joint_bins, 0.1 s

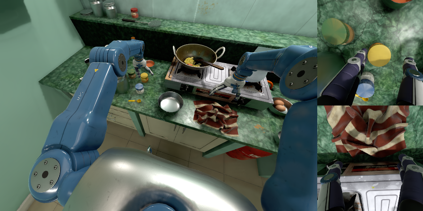R joints 124 0 67 0 -56 -90, 659 -225 941, 0 0 -100, 0 100 0, 126, tips 0 -75 146, 12 74 147, -12 74 147. L joints 107 11 40 -9 -57 103, 730 364 895, 12 10 -99, 35 -93 -5, 86, tips 0 88 139, 12 -15 157, -12 -15 157. Torso joints 717. Camera 146 23 1465, 51 18 -84, 32 -95 -1

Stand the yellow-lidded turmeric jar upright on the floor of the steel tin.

128 128 128 128 128 128 255 128 128 128 128 128 128 128 128 128 127 128 126 128 128 128 172 128 129 128 128 128 128 128 128 128 128
